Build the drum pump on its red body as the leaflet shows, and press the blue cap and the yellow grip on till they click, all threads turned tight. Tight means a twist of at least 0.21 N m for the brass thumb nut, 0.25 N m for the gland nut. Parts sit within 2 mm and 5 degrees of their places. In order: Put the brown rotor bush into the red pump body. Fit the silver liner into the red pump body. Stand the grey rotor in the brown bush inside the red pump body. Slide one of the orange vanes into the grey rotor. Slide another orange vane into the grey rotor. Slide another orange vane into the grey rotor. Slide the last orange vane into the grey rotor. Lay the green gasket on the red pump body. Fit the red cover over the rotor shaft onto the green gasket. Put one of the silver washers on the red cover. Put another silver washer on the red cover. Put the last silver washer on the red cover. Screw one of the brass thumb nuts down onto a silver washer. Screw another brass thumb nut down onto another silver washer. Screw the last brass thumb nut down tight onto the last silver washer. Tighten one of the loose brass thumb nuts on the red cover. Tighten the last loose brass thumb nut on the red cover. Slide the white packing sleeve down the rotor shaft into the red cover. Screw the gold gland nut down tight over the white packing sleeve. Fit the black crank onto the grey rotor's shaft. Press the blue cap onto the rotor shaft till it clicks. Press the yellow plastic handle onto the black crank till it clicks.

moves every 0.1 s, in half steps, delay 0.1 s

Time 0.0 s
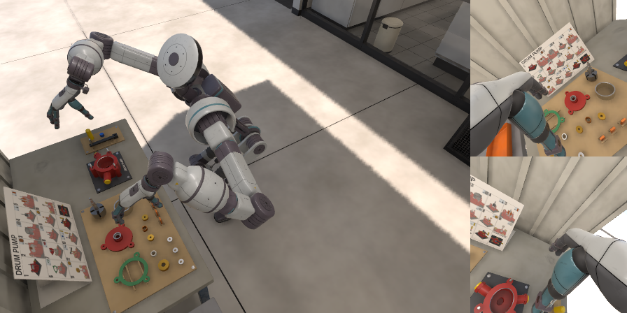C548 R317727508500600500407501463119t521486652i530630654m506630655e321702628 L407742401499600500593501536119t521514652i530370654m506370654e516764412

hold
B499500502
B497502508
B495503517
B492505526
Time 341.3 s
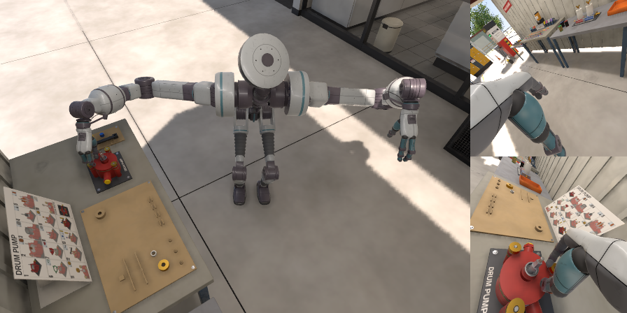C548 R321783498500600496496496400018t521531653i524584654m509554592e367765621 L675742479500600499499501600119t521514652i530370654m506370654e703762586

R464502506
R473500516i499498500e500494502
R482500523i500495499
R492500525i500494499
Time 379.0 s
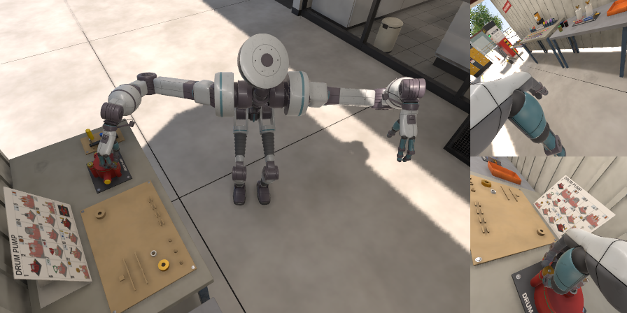C548 R347784495499600496459496409015t518539653i534573654m509577655e370763629 L674742478500600499499501600119t521514652i530370654m506370654e703763586

R496500499500522500500
R496500499500516500500t512540483
R496500499500512500500
R496500501500510500500
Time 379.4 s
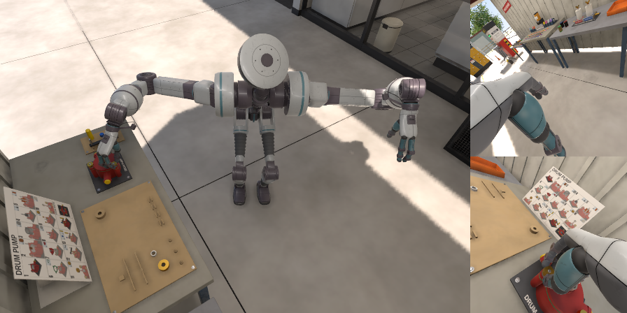C548 R347784495498600496446496416016t518539653i534573654m509577655e369763629 L674742478500600499499501600119t521514652i530370654m506370654e703763586

R496500501502508502500
R496500499502510502500
R496500499500510500500
R496500501500510500500t513540482i496481492
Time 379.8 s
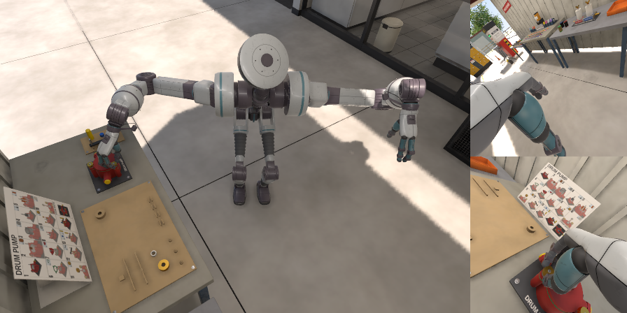C548 R347784494497600496441495419016t518539653i534573654m509577655e369762628 L674742478500600499499501600119t521514652i530370654m506370654e703763586

R496500501500510500500
R496500501500510500500
R496500501500510500500
R496500501502510500500
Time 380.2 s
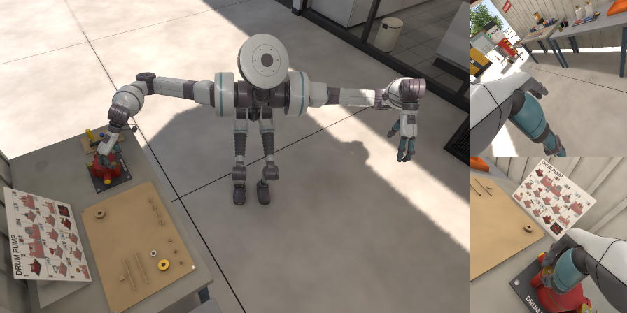C548 R347784494497600496436495423016t519539653i534573654m509577655e369762628 L674742478500600499499501600119t521514652i530370654m506370654e703763586

R496500501502510500500e497492495
R496500501500510500500
R496500501500510500500
R496500501500510500500
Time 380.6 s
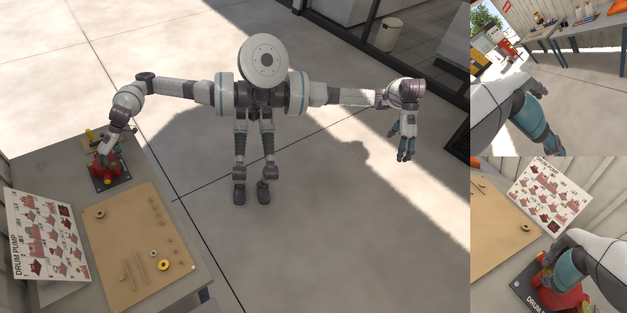C548 R347784494497600496432495427016t519539653i534573654m509577655e368761627 L674742478500600499499501600119t521514652i530370654m506370654e703762586

R496500501502510500500t513540483
R496500501502512500500
R496500501500512500500
R496500501500510500500
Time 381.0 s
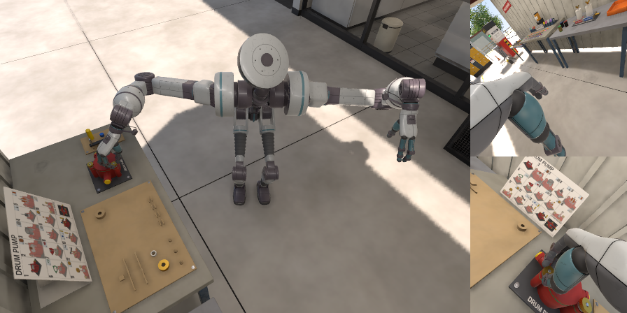C548 R347784494497600497427495432016t520539653i534573654m509577655e368761626 L674742478500600499499501600119t521514652i530370654m506370654e702762586

R496500501502510500500
R496500501502510500500
R496500501500510500500
R496500501500510500500
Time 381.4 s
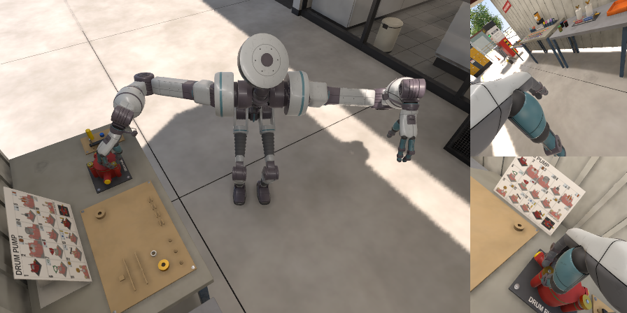C548 R347784494497600497423496436016t521539653i534573654m509577655e367760625 L674742478500600499499501600119t521514652i530370654m506370654e702762586

R500500500500498500500
hold
hold
hold
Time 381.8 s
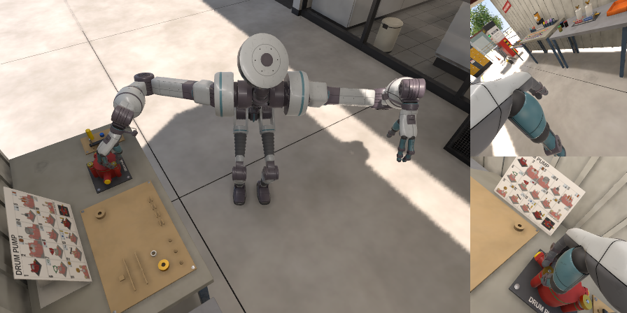C548 R347784494497600497424495435016t521539653i534573654m509577655e367761625 L674742478500600499499501600119t521514652i530370654m506370654e702762586

hold
Rt509531488i497486494m499483492
Rt503511497i499495498m500494498
Rt500499500i500501500m501500500
Rm500501500
Ri500501500
Rt500500499m500501500
R500490500t500498500i499502500m500503500
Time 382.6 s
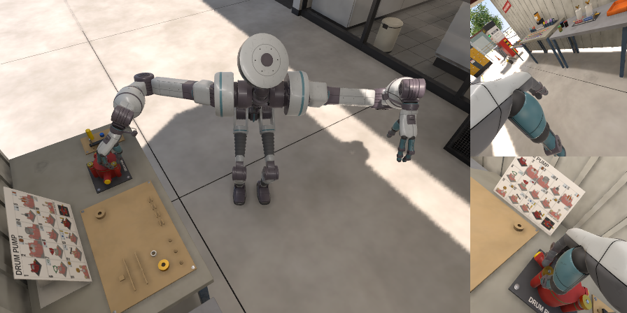C548 R347783494497600497423495436020t521536653i534575655m508579655e367761625 L674742478500600499499501600119t521514652i530370654m506370654e702762586

R500480500t500495500i499508500m500507500
R500476502t500492500i499512499m500509499
R500480502t500495500i500509500m500505499
R500488500i500504500
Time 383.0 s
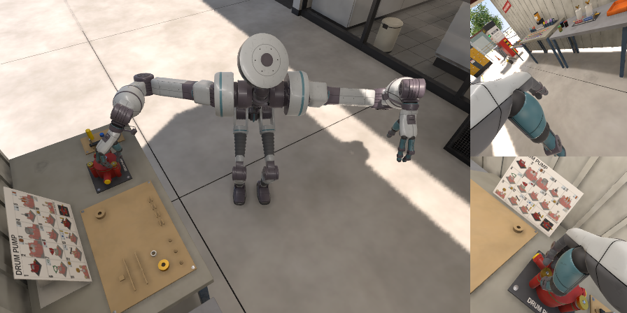C548 R347780494497600497423495436031t521532653i533582654m508585655e367761624 L674742478500600499499501600119t521514652i530370654m506370654e703762586

Rm500499500
Rt500501500i500499500
hold
R500496502m501499500
R494478509500496500500t501503500
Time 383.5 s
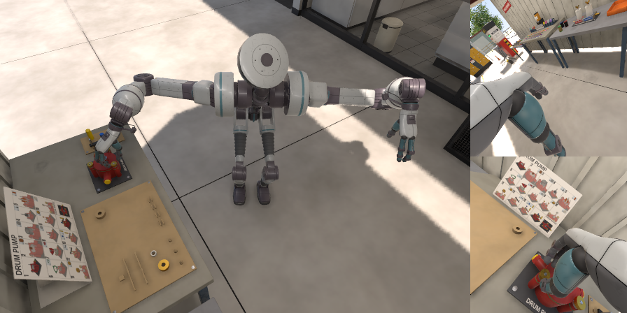C548 R347779494497600497423495436036t521530653i533586654m509586654e367760623 L674742478500600499499501600119t521514652i530370654m506370654e703762586

R489456516500492500500t501509499i500497500m500496499e503498509
R484430526500488500500t500501500i501500500m500499500e501496504
R478412535500486500500t500498500
R475408540502484500500m500502501
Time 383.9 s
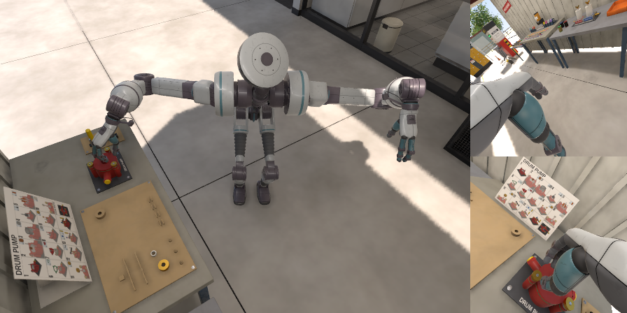C548 R345769498497600496427495432028t522535653i533584654m509584654e367760624 L674742478500600499499501600119t521514652i530370654m506370654e702762586

R475412542502484500500
R472440546500482500500i499500500e504502511
R470472546500482500500
R475502540502486500500
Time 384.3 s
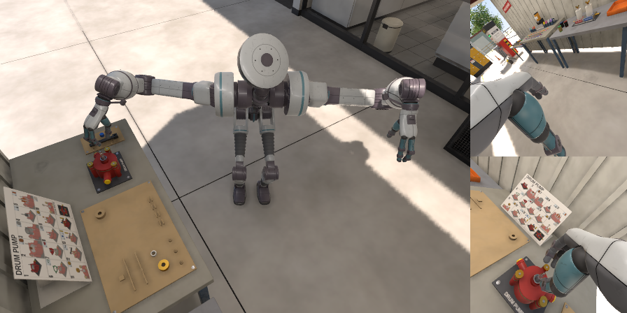C548 R339752507497600496436495423034t521531653i534586654m509585655e367761624 L674742478500600499499501600119t521514652i530370654m506370654e703763586

R481526529502488500500
R481558527500486500500
R479582529500484500500
R481594527500484500500
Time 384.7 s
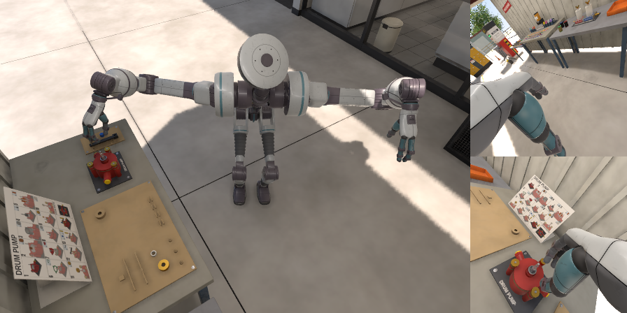C548 R335757515497600496445496416034t521531653i533586654m509585655e371766631 L674742478500600499499501600119t521514652i530370654m506370654e703763586

R486590522500488500500e531532544
R492568513500492500500e523520532
R497544508500494500500
R499522504500496500500
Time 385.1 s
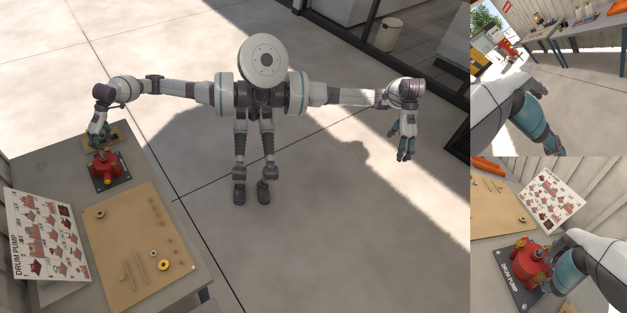C548 R331775520498600496453496412034t521531653i533586654m509585655e377772640 L673742478500600499499501600119t521514652i530370654m506370654e702762586

hold
hold
hold
hold
R502510498500498498500
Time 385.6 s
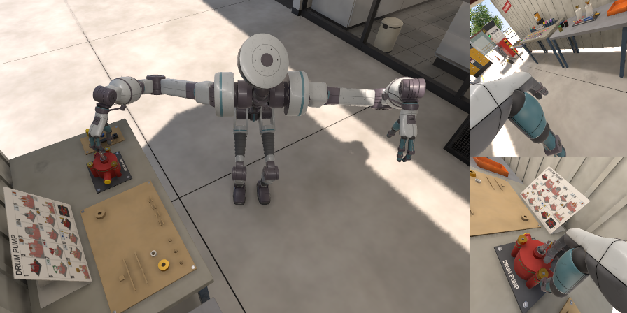C548 R331778520498600496455496411034t521531653i533586654m509585655e378774641 L674742478500600499499501600119t521514652i530370654m506370654e703763586

R505520497
R502526498
R500522500
R500514500
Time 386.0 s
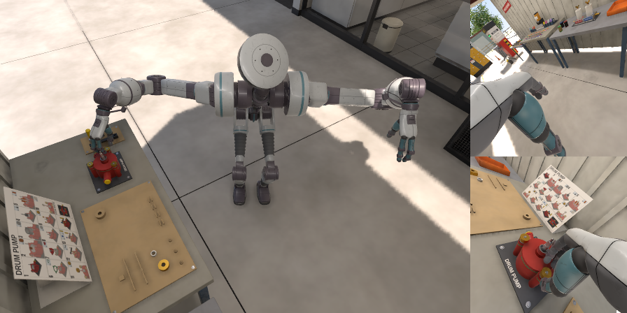C548 R332782520499600497456496410034t521531653i533586654m509585655e379775642 L674742478500600499499501600119t521514652i530370654m506370654e703763586

hold
hold
hold
Rt500502500i500498500m500496499
Rt500504500i500496500m500494499
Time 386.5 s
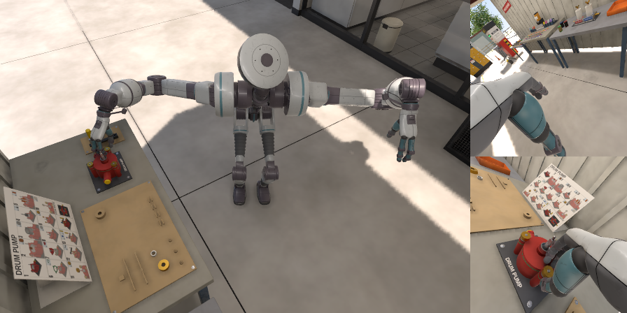C548 R332783520499600496456496410034t521531653i533586654m509585655e379775642 L674742478500600499499501600119t521514652i530370654m506370654e703763586

Rm500495500
Rt500503500i500496500m500496500
Rt500503500i500496500m500496500
Rt500503500i500496500m500495500
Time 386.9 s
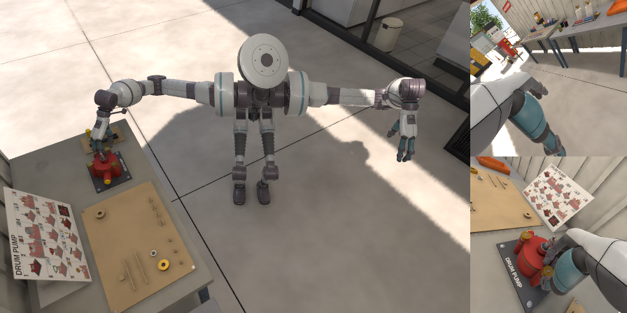C548 R332783520499600496456496410025t522535653i533581654m509579654e379775642 L674742478500600499499501600119t521514652i530370654m506370654e703763586

Rt500498500i500496500
Ri500496500m500501500
Ri500496500
Rt500509498i500497499m500495498
Rt502522495i499492497m499489496
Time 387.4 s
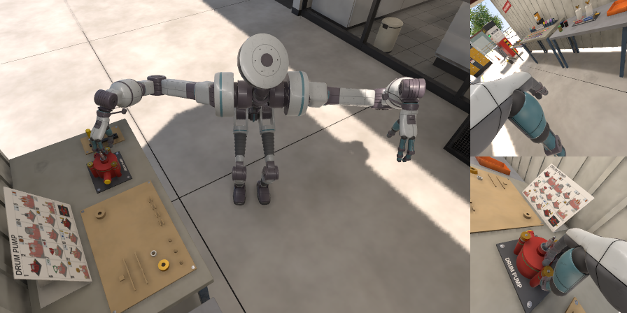C548 R332783520499600496456496410024t522533653i534576655m509578655e379775642 L674742478500600499499501600119t521514652i530370654m506370654e703763586

Rt502526492i498490496m499486495
Rt503528490i498488495m499486494
Rt502527491
Ri498487496m499486494
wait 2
R500500500500516500500
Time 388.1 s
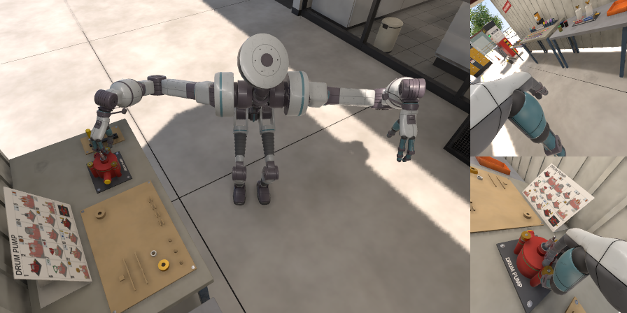C548 R332784520499600497456496410017t522538653i534575654m508575654e379775642 L674742478500600499499501600119t521514652i530370654m506370654e703763586

R500500500500532500500
R500500500500538500500
R500500500500538500500
R500500500500538502500t503531488i497486494m500485493
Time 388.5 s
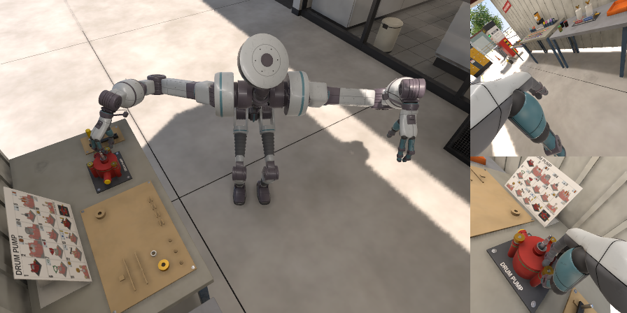C548 R332784520498600497437496423017t521538653i534575654m508575654e379774643 L674742478500600499499501600119t521514652i530370654m506370654e703763586

R500500498500538502500t503530489i497486495e493484495
R498500498500538500500t503529490i498487495m500486494
R498500500500538500500t503533488i498485495m499484493
R500500500500538500500t504537485i497483494m499482492
